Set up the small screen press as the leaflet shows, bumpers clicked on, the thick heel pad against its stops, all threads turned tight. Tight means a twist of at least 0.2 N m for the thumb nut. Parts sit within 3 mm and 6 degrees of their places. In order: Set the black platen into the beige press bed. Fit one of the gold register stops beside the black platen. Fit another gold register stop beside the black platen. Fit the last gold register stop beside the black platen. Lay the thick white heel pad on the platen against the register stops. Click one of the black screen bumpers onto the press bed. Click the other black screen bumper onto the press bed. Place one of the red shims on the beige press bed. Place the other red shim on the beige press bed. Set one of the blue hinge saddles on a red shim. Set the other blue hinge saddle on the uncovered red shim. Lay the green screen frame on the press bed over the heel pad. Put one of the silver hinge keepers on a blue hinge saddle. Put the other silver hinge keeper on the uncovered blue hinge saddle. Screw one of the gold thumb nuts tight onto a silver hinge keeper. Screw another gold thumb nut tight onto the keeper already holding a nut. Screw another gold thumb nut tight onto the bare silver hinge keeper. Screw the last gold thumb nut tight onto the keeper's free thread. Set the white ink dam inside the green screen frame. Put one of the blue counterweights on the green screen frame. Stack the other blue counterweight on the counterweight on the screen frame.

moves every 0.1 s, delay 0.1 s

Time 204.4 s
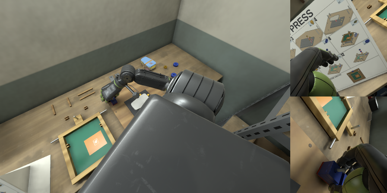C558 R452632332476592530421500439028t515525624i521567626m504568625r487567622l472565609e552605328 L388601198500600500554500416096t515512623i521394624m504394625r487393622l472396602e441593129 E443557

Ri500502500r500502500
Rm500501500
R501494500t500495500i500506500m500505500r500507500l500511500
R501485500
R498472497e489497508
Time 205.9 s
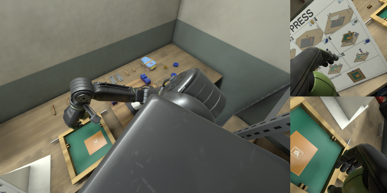C558 R428621290499598521421513440037t515521624i521573626m504573625r488573621l473575609e506612322 L388601198500600500554500416096t515512623i521394624m504394625r487393622l472396602e441593129 E443557

R470506446496501492500e453480492
R471507448496502493500e454474496
R473509451496502493500e459478487
R479512462496501494500e472489480
R488516477
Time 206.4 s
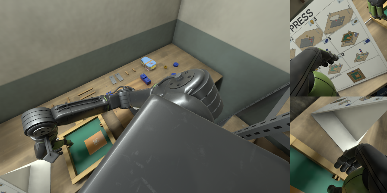C558 R413625262515598516422521441036t515521624i521573626m504573625r488573621l473575609e481603314 L388601198500600500554500416096t515512623i521394624m504394625r487393622l472396602e441593129 E443557

R496514491498501499500
R501507498
hold
R501499501
hold
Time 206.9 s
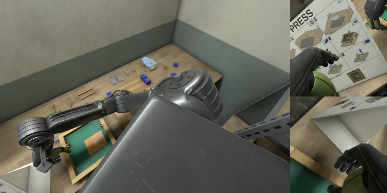C558 R411630258517598514422522442036t515521624i521573626m504573625r488573621l473575609e478603309 L388601198500600500554500416096t515512623i521394624m504394625r487393622l472396602e441593129 E443557

R501502500
R501509500
R501514501499499501500
R501515501
R501512501
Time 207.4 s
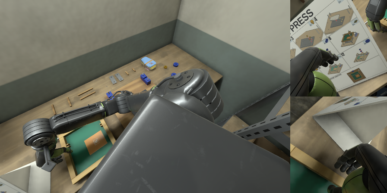C558 R411635258516598513422521441036t515521624i521573626m504573625r488573621l473575609e480604309 L388601198500600500554500416096t515512623i521394624m504394625r487393622l472396602e441593130 E443557

hold
hold
hold
Rt500512500i500487500m500488500r500489500l500488500
hold
Rt500512500i500487500m500488500r500489500l500488500
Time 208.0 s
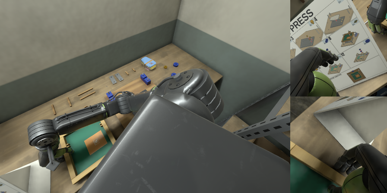C558 R411637258516598513422520441031t515524625i521570626m504570625r488571621l473572609e481605309 L388601198500600500554500416096t515512623i521394624m504394625r487393622l472396602e441593130 E443557

Rt500499500i500498500r500496500l500495500
Rt501513495i500491496m501497498r500494500l500496500
Rt503529488i499485493m501494496
Rt505539481i499480491m501492495r500494498
R501499500
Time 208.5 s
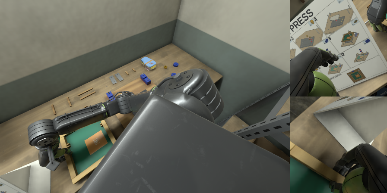C558 R411637258516598513422520441016t515530624i521561625m504561625r488560622l472559609e481605309 L388601198500600500554500416096t515512623i521394624m504394625r487393622l472396602e441593130 E443557

Ri499479492m500491496r500494498l500499500
hold
Rr501494498
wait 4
R502499501
hold
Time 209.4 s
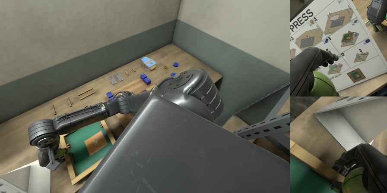C558 R411637258515598513422520440015t517531624i524561626m504561625r488560622l472558609e481605309 L388601198500600500554500416096t515512623i521394624m504394625r487393622l472396602e441593130 E443557

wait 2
R502493500
R502485500
R501476500
R500468500
R500461500t502537482i496478490m501492497
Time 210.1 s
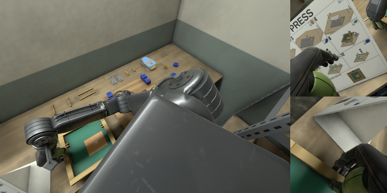C558 R412632258515598512422520441015t517531624i524561626m504561624r488559622l472558609e480604309 L388601198500600500554500416096t515512623i521394624m504394625r487393622l472396602e441593129 E443557

R502457501501500499500e482479507
R506457506e484472518
R512462512e490468528
R521473520e502473536
R529486527e515478541
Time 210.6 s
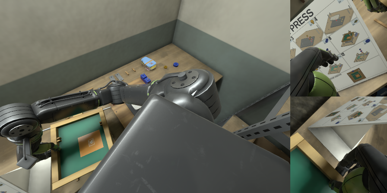C558 R414612260515598513422520441015t517531624i517561625m504560624r488556620l472558609e473593317 L388601198500600500554500416096t515512623i521394624m504394625r487393622l472396602e441593130 E443557

R533494530e524484541
R533497531t501537482e528492533
R533499530e531499527
R532499530501500498500
R532498531
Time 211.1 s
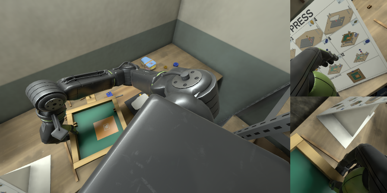C558 R429608275515598512422519441015t516531624i517561625m504560624r488556620l472558609e487586336 L388601198500600500554500416096t515512623i521394624m504394625r487393622l472396602e441594129 E443557

R533498531
R533498531
R532499530t500537482i503477491
R532499530
R533498530e547493514
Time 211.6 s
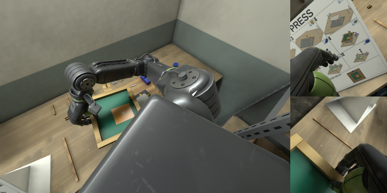C558 R446608292515598513422520441015t516531624i518561625m504560624r488556620l472558609e508585348 L388601197500600500554500416096t515512623i521394624m504394625r487393622l472396602e441594129 E443557

R532498530e548491511
R532499530e549486509
R532499530i500479491
R531500529
R527504525
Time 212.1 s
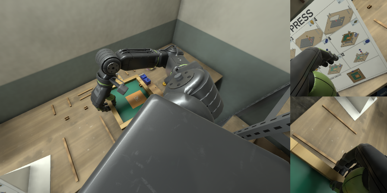C558 R463608308515598513422520441015t515531624i521561625m505560625r488559621l472558609e535577353 L388601197500600500554500416096t515512623i521394624m504394625r487393622l472396602e441594129 E443557

R522508520
R513511512501501498500i497481492r500493497
R505512505
R501507501
hold
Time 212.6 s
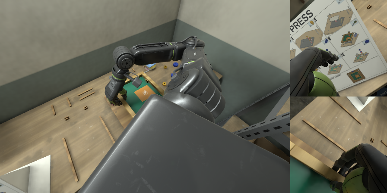C558 R472613317517598513422521441015t514531624i524560625m505561625r488559621l472558609e551569353 L388601197500600500554500416096t515512623i521394624m504394625r487393622l472396602e441593129 E443557

hold
Rt504537482m499493497
hold
hold
R499499499
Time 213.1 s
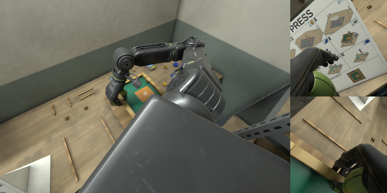C558 R472614317517598513422521441015t515530624i524560625m504561625r487559621l472558609e551569353 L388601197500600500554500416096t515512623i521394624m504394625r487393622l472396602e441593129 E443557

hold
hold
hold
R500501499502499499500
R499504498504499498500
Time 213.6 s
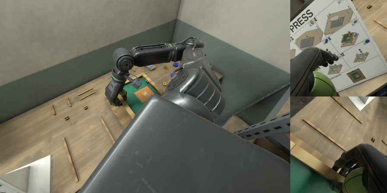C558 R472614317517598513422521441015t515530624i524560625m504561625r487559621l472558609e551569353 L388601197500600500554500416096t515512623i521394624m504394625r487393622l472396602e441593129 E443557

R498506497504499498500
R499507497504499498500
R500509498
R500512499
R501514500t504538482i496480492m501493498
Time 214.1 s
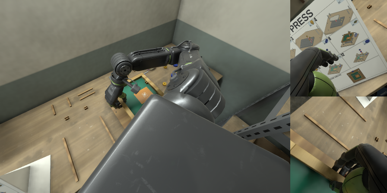C558 R471618316518597519423526441015t515530624i524560625m504560625r487559621l472558609e548573352 L388601197500600500554500416096t515512623i521394624m504394625r487393622l472396602e441593129 E443557

R501513500
R501507500
R500501500
hold
hold
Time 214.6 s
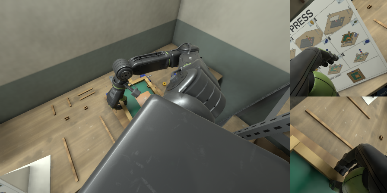C558 R471623316518597519423526441015t516531624i519561626m504560625r487557620l472558609e548575352 L388601197500600500554500416096t515512623i521394624m504394625r487393622l472396602e441593129 E443557

R500499500500498499500
R500500500499496498500
R501500500498495497500t503536482i501478491r501497499
R501500500498495496500
R500500500498496496500t502536483m500494498
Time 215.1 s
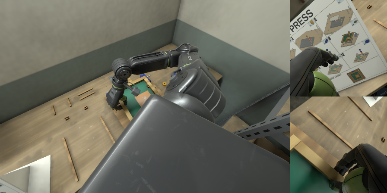C558 R471624316519597518427526437015t516531624i520562626m504560625r488557620l472558609e547575352 L388601197500600500554500416096t515512623i521394624m504394625r487393622l472396602e441593129 E443557

R500500500498496497500
R501500500
R501501500t502535484i497480492
R501503500
R501505500
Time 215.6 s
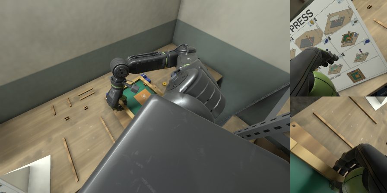C558 R471625316521596516431526432015t516531624i522561626m504561625r488558621l472558609e546576352 L388601197500600500554500416096t515512623i521394624m504394625r487393622l472396602e441593129 E443557

R500505500
R500505500
R500505500
R501505500
R501503500
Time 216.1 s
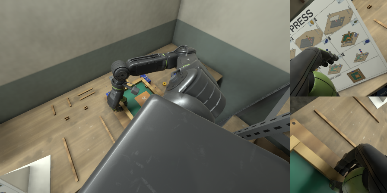C558 R471628316521596516431526433015t516531624i519561626m504560625r488557620l472558609e546577351 L388601197500600500554500416096t515512623i521394624m504394625r487393622l472396602e441593129 E443557

hold
R500499499
hold
R500499500500500500500t501527489i501484494m500495498r500498499
Rt500510497i501494498m500498499r500499500
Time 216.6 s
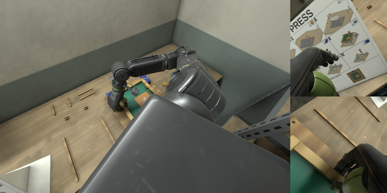C558 R471629316521596516431526433015t516531624i519561626m504560625r488557620l472558609e546578351 L388601197500600500554500416096t515512623i521394624m504394625r487393622l472396602e441593129 E443557

R501499500t500499500i500501500m500501500r500501500l500501500
Rt500497500i499503500m500503500r500503500l500504500
Rt500497500i499504500m500504500r500504500l500504500
Rl500503500
R500498500t500494500i500506500m500506500r500508500l500509500
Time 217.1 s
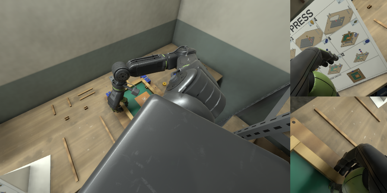C558 R471629316521596516431526433023t516527624i519565626m503564625r488561621l472561609e546578351 L388601198500600500554500416096t515512623i521394624m504394625r487393622l472396602e441593129 E443557

R500490500t500494500i501506500m500507500r500509501l500510500
R500481500t500496500r500508501l500510500
R501477501i501502500
R501478500i501500500r500502500
R501486500
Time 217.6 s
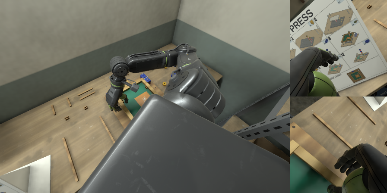C558 R471622316521596516431526433035t515522624i520572626m503571625r488571622l472573609e546576352 L388601198500600500554500416096t515512623i521394624m504394625r487393622l472396602e441593129 E443557

Rt500501500
Rm501500500
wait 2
R500499500t499496501i500505501m500496498
Rt499486502i498516502m500483487r500489495l501495499
Rt499475501i496527500m501474469r501471475l504479490
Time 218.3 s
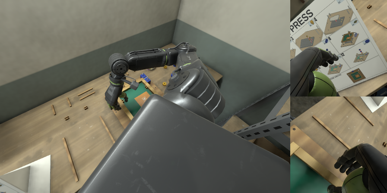C558 R471619316521596516431526433037t515520625i521574626m504568623r488571621l472573609e545575352 L388601198500600500554500416096t515512623i521394624m504394625r487393622l472396602e441593129 E443557

Rt500472498i495527497m502478461r502470455l507465469
Rt501479497m501491469r501484458l505474459
Ri498507497m501499481r500498474l501489464
Rt500496499m500500491r500500492l500500481
Rr501500498
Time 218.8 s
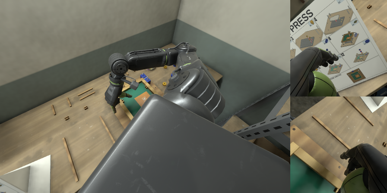C558 R471619316521596516431526433070t515488623i515603625m506544577r489540570l478538564e545575352 L388601198500600500554500416096t515512623i521394624m504394625r487393622l472396602e441593129 E443557

R500499501t500505501i500495500r501500496l501500497
R498498506t500512501i500489500
R495497513499501501500t500514501
R490497523498503503500t500511498i500495498
R487498531498503503500t500510492i500492488
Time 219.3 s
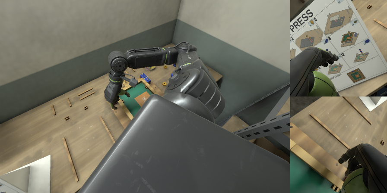C558 R469619320521597514430525433051t515501624i515590626m506543575r490540566l479539559e545574353 L388601198500600500554500416096t515512623i521394624m504394625r487393622l472396602e441593129 E443557

R484499536498504504500t501512483i501488482
R482499539498504504500t500510485i501490485
R482499542497504505500t500507494i500498499
R481499544497504505500t500509498i501493499m500500498r500500498l500501499
R481500545498505505500t500501500i500499499m500500499r499500500l500501500
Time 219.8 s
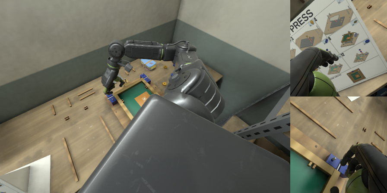C558 R460618340514599508424516437029t516517609i516578611m506543575r490540566l479539559e544574353 L388601197500600500554500416096t515512623i521394624m504394625r487393622l472396602e441593129 E443557

R480499544498505505500t500508497i501491494m500500498r500500498l500500499
R481499544498504505500t500498498i500502498m500500501r500500501l500500501
R481500544499504505500
R482503543499505505500
R482507541499505505500
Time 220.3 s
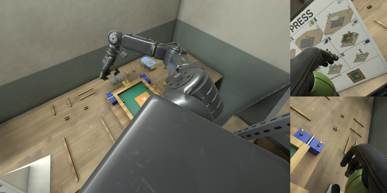C558 R449619364506600503418506443025t516519607i516575607m506543574r490540566l478539559e535577353 L388601197500600500554500416096t515512623i521394624m504394625r487393622l472396602e441593129 E443557

R485515534499504504500
R489522525500503503500
R494528516
R498531508
R500527502
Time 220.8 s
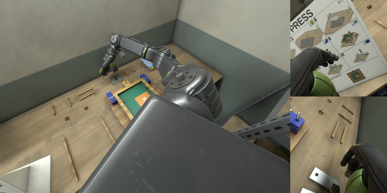C558 R443630378501600501415501448026t516518607i516575607m506543574r490540566l478539559e524581352 L388601197500600500554500416096t515512623i521394624m504394625r487393622l472396602e441593129 E443557

R500519500500500501500
R500509499
hold
hold
hold
R501499500
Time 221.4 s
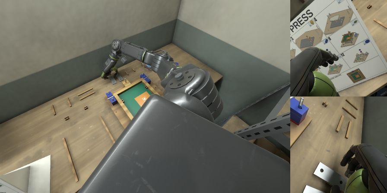C558 R443637378500600501415500448026t516518607i516575607m506543574r490540566l478539559e522584350 L388601197500600500554500416096t515512623i521394624m504394625r487393622l472396602e441593129 E443557

R501498500t499495503i499506504
R503492499501500499500t499491511i498513516
R506487499502500497500t499487516i499509516
R512485498502500496500t502491512
R518485497503500495500t500496506i500502503e518489506
R522487498503500495500i500503501e521488505
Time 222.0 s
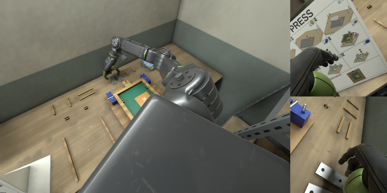C558 R446632378505600503415506448045t516505623i515587624m506543574r490540566l478539560e524582351 L388601197500600500554500416096t515512623i521394624m504394625r487393622l472396602e441593129 E443557

R523491498503500495500t498499501
R519497498502500496500
R513502498502500497500
R507502498501500498500t500499500
hold
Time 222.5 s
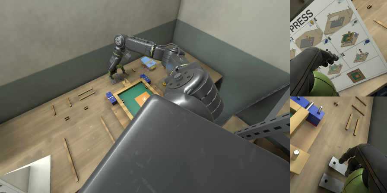C558 R456631377512599508415514449048t514504624i515590625m506543574r490540566l478539559e533578353 L388601197500600500554500416096t515512623i521394624m504394625r487393622l472396602e441594129 E443557

hold
hold
R499506499
R498513499
R499516499501500500500
R500514499
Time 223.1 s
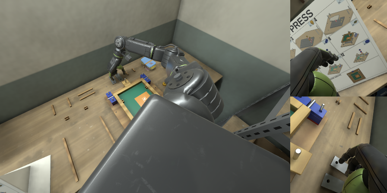C558 R455634377512599508416515448048t515503624i515590625m506543574r490540566l478539560e533579352 L388601197500600500554500416096t515512623i521394624m504394625r487393622l472396602e441594129 E443557

R501509499
R501503498
R502503493
R502503488
R502503484i501502500
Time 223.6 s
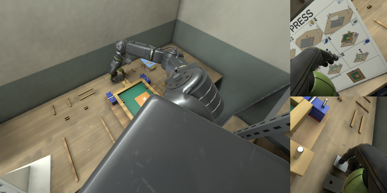C558 R455637376511599509415514449047t515503624i514588625m506543574r490540566l478539560e533581352 L388601198500600500554500416096t515512623i521394624m504394625r487393622l472396602e441594129 E443557

R503503482i502503500
R503503481499500499500
R503503481
R503503482i502503500
R503503484i502503500
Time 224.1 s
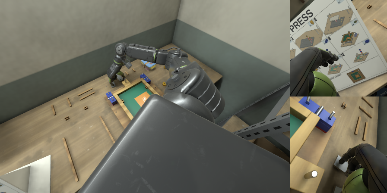C558 R455637368511599508415513449048t515503624i514589625m506543574r490540566l478539560e538581351 L388601198500600500554500416096t515512623i521394624m504394625r487393622l472396602e441594129 E443557

R502503489
Ri502503500
hold
Ri502503500
hold
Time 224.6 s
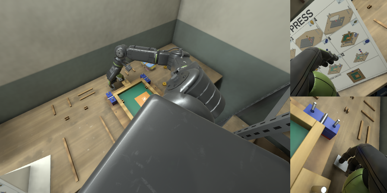C558 R455637364511599508415513449049t515503624i515590624m506543574r490540566l478539560e540581351 L388601198500600500554500416096t515512623i521394624m504394625r487393622l472396602e441594129 E443557

Ri502502501
hold
R502501499
R502494499i502501500
R501483499500499499500
R500467500i499499500
R497462500t501503497i498494493
